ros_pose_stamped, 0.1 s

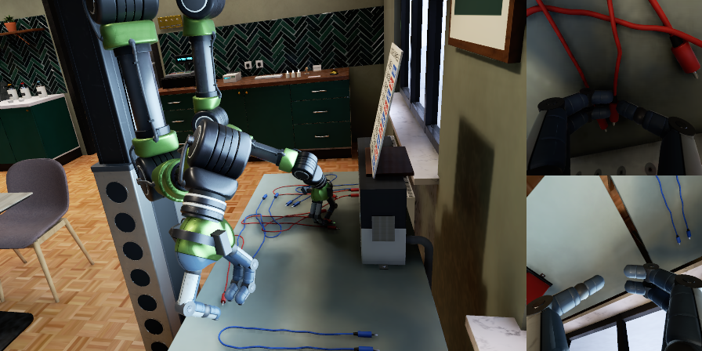R 321 -537 298, 15 -6 -99, 47 88 2, 24, tips 0 -21 129, 12 20 130, -12 20 131. L 399 250 7, 6 -13 -99, 56 83 -7, 4, tips 0 11 126, 12 -10 129, -12 -11 130. Base. Camera 512 -962 679, -24 90 -36, 97 21 -11
right_pose: {position: {x: 0.3207, y: -0.5370, z: 0.2977}, orientation: {x: 0.241, y: 0.967, z: -0.009, w: 0.079}}
right_gripper: {position: 0.0242}
right_thumb: {thumb_x: 0.0000, thumb_y: -0.0211, thumb_z: 0.1293}
right_index: {index_x: 0.0115, index_y: 0.0202, index_z: 0.1304}
right_middle: {middle_x: -0.0115, middle_y: 0.0202, middle_z: 0.1305}
left_pose: {position: {x: 0.3994, y: 0.2502, z: 0.0068}, orientation: {x: 0.290, y: 0.954, z: -0.052, w: 0.047}}
left_gripper: {position: 0.0041}
left_thumb: {thumb_x: 0.0000, thumb_y: 0.0111, thumb_z: 0.1262}
left_index: {index_x: 0.0115, index_y: -0.0096, index_z: 0.1292}
left_middle: {middle_x: -0.0115, middle_y: -0.0106, middle_z: 0.1301}
base: {forward: 0.0000, left: 0.0000, turn_left: 0.000}

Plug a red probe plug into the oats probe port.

right_pose: {position: {x: 0.3201, y: -0.5371, z: 0.2976}, orientation: {x: 0.241, y: 0.967, z: -0.009, w: 0.079}}
right_gripper: {position: 0.0247}
right_thumb: {thumb_x: 0.0000, thumb_y: -0.0214, thumb_z: 0.1300}
right_index: {index_x: 0.0115, index_y: 0.0205, index_z: 0.1305}
right_middle: {middle_x: -0.0115, middle_y: 0.0205, middle_z: 0.1306}
left_pose: {position: {x: 0.4022, y: 0.2539, z: 0.0514}, orientation: {x: 0.269, y: 0.961, z: -0.051, w: 0.047}}
left_gripper: {position: 0.0000}
left_thumb: {thumb_x: 0.0000, thumb_y: 0.0016, thumb_z: 0.1208}
left_index: {index_x: 0.0115, index_y: -0.0015, index_z: 0.1248}
left_middle: {middle_x: -0.0115, middle_y: 0.0000, middle_z: 0.1247}
base: {forward: -0.0001, left: -0.0001, turn_left: 0.000}
